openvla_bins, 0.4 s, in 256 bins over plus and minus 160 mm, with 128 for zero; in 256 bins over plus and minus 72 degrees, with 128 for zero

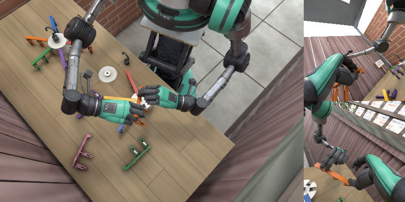R -59 43 806, 47 30 83, 87 -4 -48, 32, tips 15 23 125, 24 70 125, 6 70 125, -10 40 66, -21 39 60. L -36 -29 880, -92 2 40, 38 40 84, 3, tips 14 -39 123, 21 -56 126, 4 -57 125, -9 -40 66, -21 -39 60. Base. Camera 1023, 0 -35 -94

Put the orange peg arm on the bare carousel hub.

119 126 141 118 131 136 87 128 128 128 128 128 128 128 128 128 128 128 128 128 128 128 128 128 128 128 128 128 0 128 127 128 128 128 128 128 128 128 128 128 128 128 128 128 128 128 128
